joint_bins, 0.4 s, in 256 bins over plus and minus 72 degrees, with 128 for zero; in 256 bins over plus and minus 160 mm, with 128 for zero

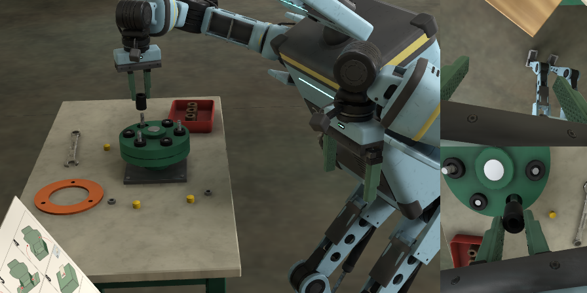R joints 137 53 -90 98 103 -103 -36, 510 -304 193, -1 0 -100, 99 -14 -1, 26. L joints 152 78 -89 118 -66 116 -134, 361 393 250, 0 0 -100, 0 -100 0, 110. Torso joints 377. Base. Camera 993 1224 817, -38 -82 -44, -90 43 -2

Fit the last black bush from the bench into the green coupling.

127 130 128 129 127 129 127 50 128 128 128 128 128 128 128 255 128 128 128 128
